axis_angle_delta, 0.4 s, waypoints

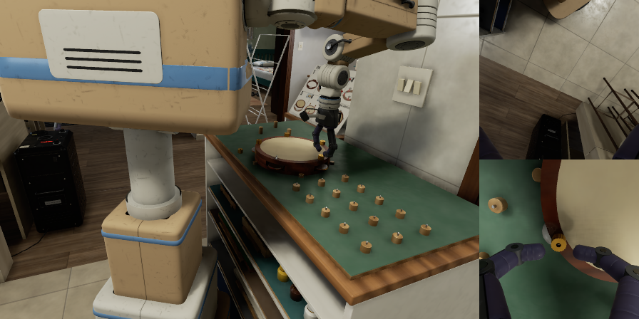R 314 -415 952, 0 0 -100, 94 33 -1, 29, tips 0 -23 130, 0 23 131. L 266 320 1005, 0 0 -100, -87 49 0, 126, tips 0 101 126, 0 -101 129. Base. Camera -556 -279 1290, 91 13 -40, 15 -99 3

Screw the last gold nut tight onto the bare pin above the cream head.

right position: 2.0 5.2 1.6; rotation: 0.01 0.00 1.00 28.9; gripper: 2.9; thumb: 0.0 -0.1 0.0; index: 0.0 0.0 0.0
left position: 0.0 0.0 0.0; thumb: 0.0 0.0 0.0; index: 0.0 0.0 -0.1
